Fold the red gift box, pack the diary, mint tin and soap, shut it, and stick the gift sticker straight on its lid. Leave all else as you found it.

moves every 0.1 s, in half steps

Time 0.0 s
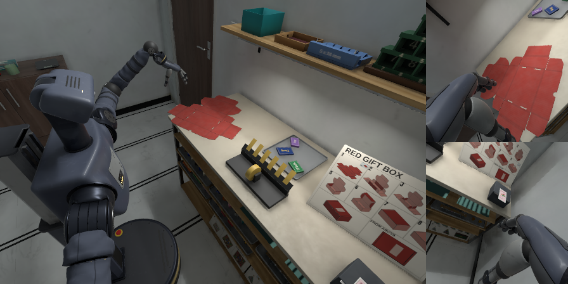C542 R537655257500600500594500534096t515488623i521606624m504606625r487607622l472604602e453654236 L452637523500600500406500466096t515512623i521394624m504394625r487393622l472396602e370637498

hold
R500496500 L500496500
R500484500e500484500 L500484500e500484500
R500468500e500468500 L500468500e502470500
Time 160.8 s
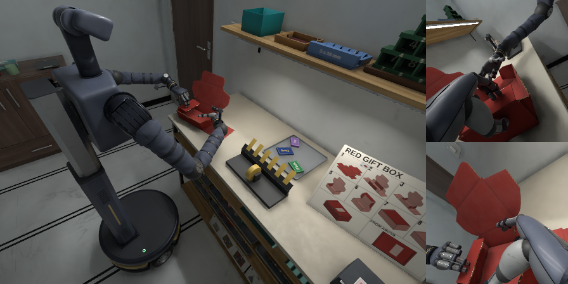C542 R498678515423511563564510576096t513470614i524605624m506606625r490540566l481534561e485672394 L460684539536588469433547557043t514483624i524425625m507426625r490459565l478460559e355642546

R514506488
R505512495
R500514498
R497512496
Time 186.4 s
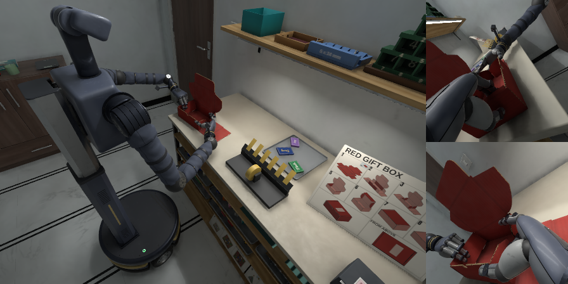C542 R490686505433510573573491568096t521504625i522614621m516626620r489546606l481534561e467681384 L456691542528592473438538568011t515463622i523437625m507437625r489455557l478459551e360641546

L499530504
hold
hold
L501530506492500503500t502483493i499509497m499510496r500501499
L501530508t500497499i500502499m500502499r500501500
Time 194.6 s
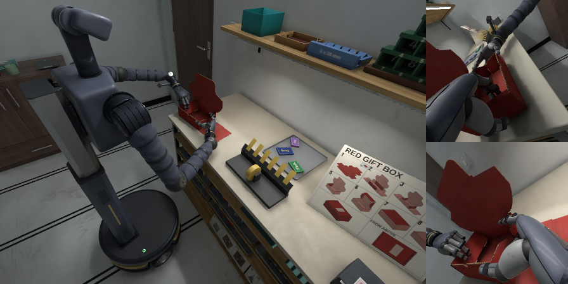C542 R491686505433510573573491568096t522506625i522614621m516626620r489546606l481534561e467681384 L458690543518597482434526571039t515481624i524426625m506426625r490460566l478461560e363636548

L500504502498500498500t500496500i499504500m500501500
L501506506493502495500i499501500m500500501
L501510510491502493500t500496500i500499500m500499500
L501516508t500496499i500502500m500503499r500500499
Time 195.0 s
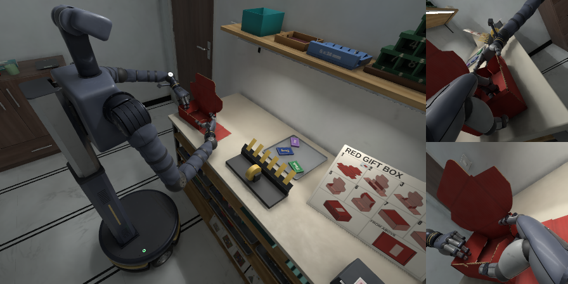C542 R490686505433510573573491568096t522506625i522614621m516626620r489546606l481534561e467681384 L458690543520596479435530570036t516478624i524427625m506426626r490460566l478461560e363638547

L503520504t501485496i499509498m500509497r500500498l501499498
L500524502t502473491i498516496m500515495r500500497
L501528504t503472490i498516496m499515495r500500497l501499497
L499532504t501483494i499509498m500508497r500500497
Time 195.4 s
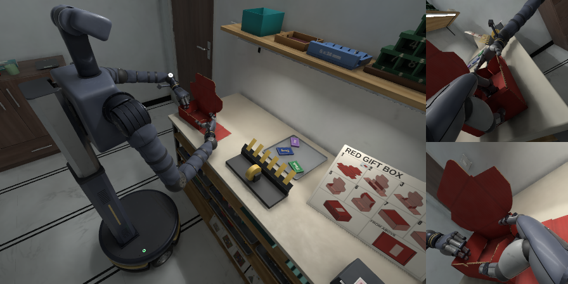C542 R490686505433510573573491568096t522507625i522614621m516626620r489546606l481534561e467681384 L458691543523595478436532570016t516465621i523435623m506435623r490459563l479460558e363639547

L498534502499500504500t500490497i500504500m500503500r500500497l501500498
L500532500499500506500t499500501i501498502m500498503r500500497l500500498
L500532500499500508500t499504502i501496502m500496503r500500497l500500498
Lt499506502i501496501m500496502r500499498l500500498
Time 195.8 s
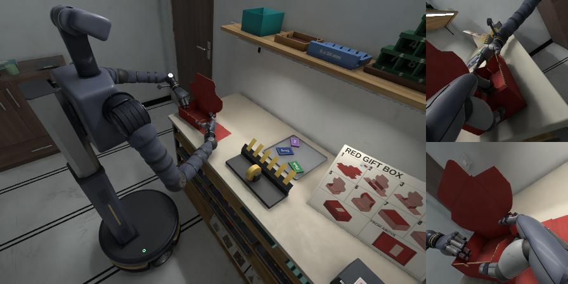C542 R490686505433510573573491568096t522507625i522614621m516626620r489546606l481534561e467681384 L458692544523595479437530571011t516464622i523438624m506437624r490457561l479460555e364639547

Lt499513503i501493502m500493502r500502504l500501502
Lt499513502i500494501r500503505
Lt499508502r500503506
R505516503 Lt500502500r500502506l500500502
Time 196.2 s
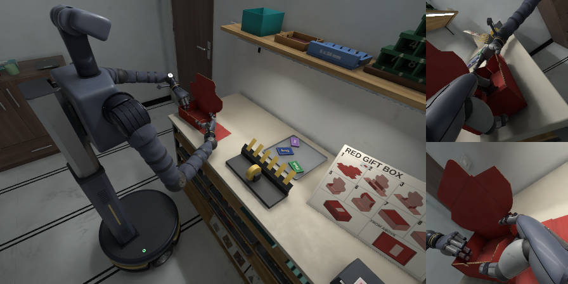C542 R490686505433510573573491568096t522507625i522614621m515626620r489546606l481534561e467681384 L458692544523595480437531571031t515477625i523431625m506431626r490458562l479461557e363639547

L500532500497500509500t500492500i500505500m500505500r500502505l500500503
L502530500499500510500r500501503
L502528498i500505500m500506500
L502526498500502512500t500495500i500505500m500506500
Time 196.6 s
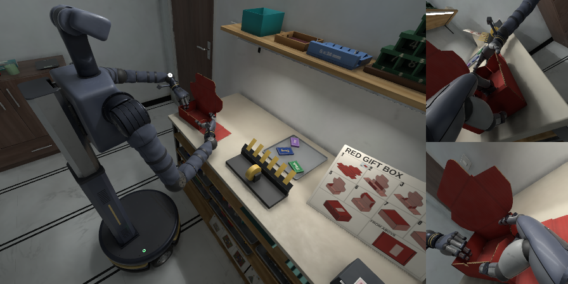C542 R490686505433510573573491568096t522507625i522614621m516627620r489546606l481534561e467681384 L458692544523595481436530571019t515470625i523436625m506436626r490460565l478461559e363639547

L502524498502502512500t500495500i500505500m500506500
L502522498502502512500t500495500i500505500m500506500
L502520498502500512500t500495500i500501500m500500499
L504520497502500512500t500495500
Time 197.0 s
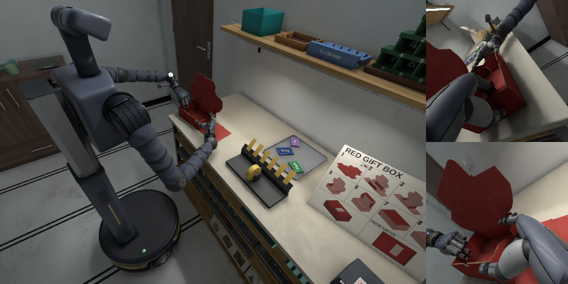C542 R490686505433510573573491568096t522507625i522614621m516626620r489546606l481534561e467681384 L458691544519597483435526571010t515464625i524439626m506439626r490460564l478461559e363638547

L502518498504502512500t500495500e511490504
L504516497503502510500t500496499i500503499m500502499
L504514497503502510500t501485494i499510497m500509497r500499501l501500499
Lt503473487i497517494m499515493r500499498l501500497
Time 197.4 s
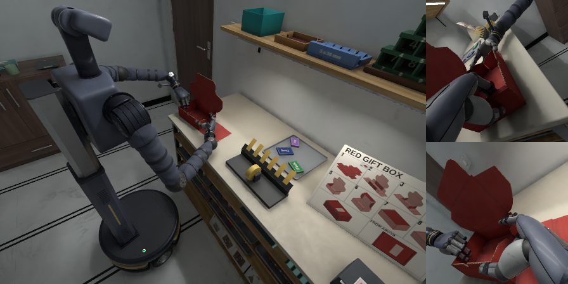C542 R490686505433510573573491568096t522507625i522614621m516626620r489546606l481534561e468681384 L458691544516598486434521572007t515461624i524439626m506439625r490460563l478461559e364635548

Lt505467482i496520492m499518491r500500497
Lr500499497l501499497
Lt505466481l501499497
Lt504469484i499516493m500513493r500499497
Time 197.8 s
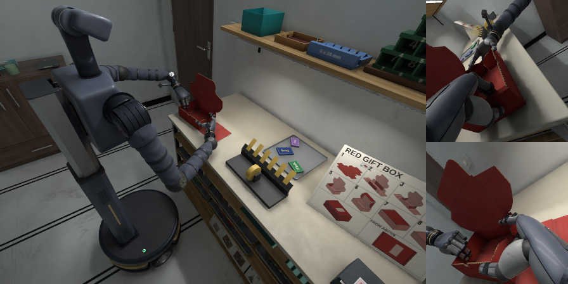C542 R490686505433510573573491568096t522507625i522614621m516626620r489546606l481534561e468681384 L458691544514598487434519573003t515460624i522442625m506442625r490458560l479460555e364635548

L504518499501500504500t504473487i499514495m500512495l500500498
L504520499501500506500t503475488i499512495m499510495r500499498l500500498
L502524498501500506500t502476490i497511496m499509496r500499498l500500498
L502528500t502478490i498510496m499508496r500499498l500499498
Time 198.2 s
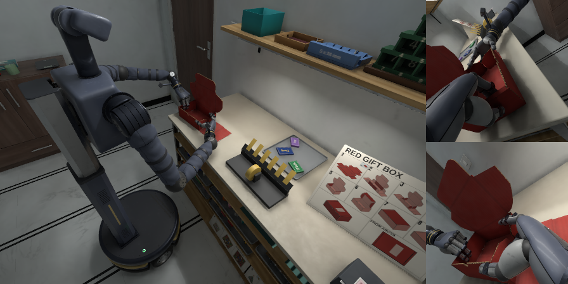C542 R490686505433510573573491568096t522507625i522614621m516626620r489546606l481534561e468681384 L458692544513598488434517573004t515461624i524442625m506442624r490456558l479460553e365635548

L502530500501500504500t502478491
L502532500t502479491
L502534500i498509497r500501499l500499499
L502536500t502479492
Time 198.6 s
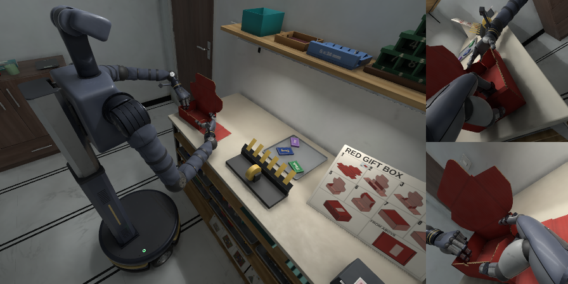C542 R490686505433510573573491568096t522507625i522614621m515627620r489546606l481534561e468681384 L458692544513599489434517573004t516461624i524443625m506442624r490455557l478459551e365635548

L502536500499500506500
Lt502479492m500507497r500501499
hold
Lt502479492
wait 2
Lt501486495i499505498m500504498
Lt500497499i500501500m500501500r500501500
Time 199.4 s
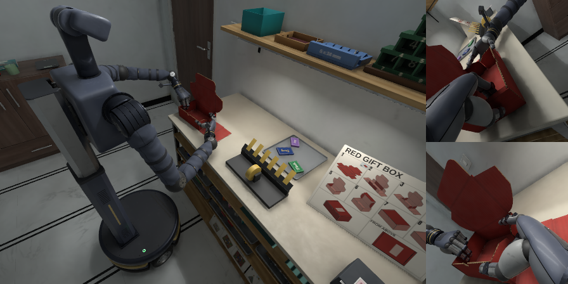C542 R490686505433510573573491568096t522507625i522614621m515627620r489546606l481534561e468681384 L458692544512599490434515574004t516462624i524443625m506443624r490456556l478458551e366635548

L500538500t500501500i500499500m500499500r500500501
Lt500502500i500497500m500497500r500500501
Lt500502500i500496500m500496500
Lt500505499i500494500m500494500r500500502l500500501
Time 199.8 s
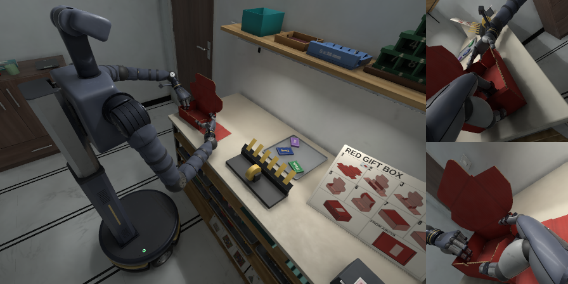C542 R490686505433510573573491568096t522507625i522614621m515627620r489546606l481534561e468681384 L459692543513599490434516574011t516466625i524440625m507440624r490456555l478458551e366635548

Lt499506499m500496501r500504504l501503503
Lt499506499i500497500m500497501r500502507l500501504
Lt500503500i500498500r500503512l501502504
Lr500501513l501500505
